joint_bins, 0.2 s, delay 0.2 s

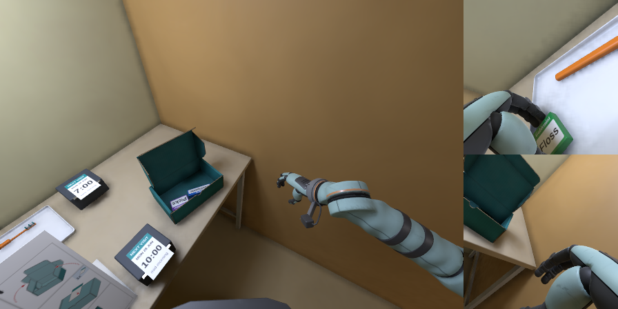R joints 20 54 -27 135 52 -78 60, 419 -180 980, 22 9 -97, 89 38 24, 43, tips 12 11 104, 18 67 106, 3 67 106. L joints 54 92 -119 76 75 -41 129, 220 734 821, -14 -1 -99, 4 -100 0, 55, tips 13 -4 105, 18 -72 105, 4 -71 105. Torso joints 306. Base. Head -2 40. Camera 110 -1 1440, 72 -3 -69, -3 -100 0

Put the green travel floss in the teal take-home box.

128 128 128 128 128 128 128 137 128 128 128 128 128 128 128 128 128 128 127 128 127 131 127 127 136 128 127 128 128 129 128 128 130 128 128 128 128 128 128 128
